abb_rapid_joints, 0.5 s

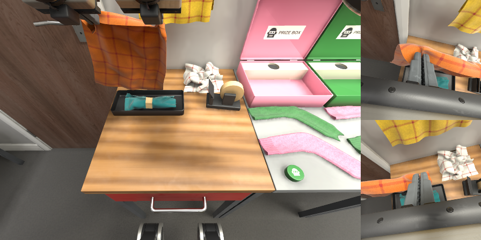R joints 107 6 -89 89 -121 87 84, 539 55 1101, 75 1 -67, 1 -100 0, 3. L joints 86 51 -64 115 -125 87 57, 538 209 1100, 75 0 -66, 0 -100 0, 2. Torso joints 383. Base. Head 0 52. Camera 115 0 1249, 62 0 -79, 0 -100 0
T_ROB_R: MoveAbsJ [106.7,5.5,-89.5,89.3,-121.3,86.8,84.4], vmax, fine, tool0;
T_ROB_R: g_MoveTo 2.5;
T_ROB_L: MoveAbsJ [85.6,51.0,-63.8,115.1,-125.2,87.2,57.4], vmax, fine, tool0;
T_ROB_L: g_MoveTo 2.5;
Set_torso [383.2];
Set_base [0.0,0.0,0.0];
Set_head [0.0,52.0];

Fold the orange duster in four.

T_ROB_R: MoveAbsJ [109.9,6.4,-86.9,99.8,-119.3,93.9,91.4], vmax, fine, tool0;
T_ROB_R: g_MoveTo 5.1;
T_ROB_L: MoveAbsJ [88.9,55.7,-62.3,126.3,-121.1,92.1,63.1], vmax, fine, tool0;
T_ROB_L: g_MoveTo 4.7;
Set_torso [384.3];
Set_base [-0.2,0.0,0.0];
